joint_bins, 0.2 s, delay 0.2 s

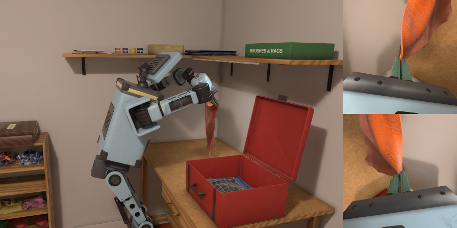R joints 129 12 -88 88 -107 88 -13, 571 1 424, 62 -1 -79, 79 -1 62, 6. L joints 127 44 -81 104 75 -88 -31, 570 215 446, 62 -1 -79, -79 0 -62, 3. Torso joints 467. Base. Camera -254 -1802 767, 27 94 -21, 96 -27 2

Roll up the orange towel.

128 128 128 128 128 128 128 14 128 128 128 128 128 128 128 0 128 128 128 128
